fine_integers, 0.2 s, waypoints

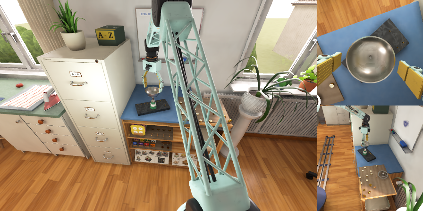R 904 -319 239, 0 0 -100, 91 42 0, 141. Base. Camera 53 164 817, 66 -42 -62, -54 -84 0
90447,-31923,23876,16857,26484,-35,14108,0,0,0

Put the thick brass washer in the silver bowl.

88815,-33375,26676,16870,26504,-27,14105,-6,2,-1
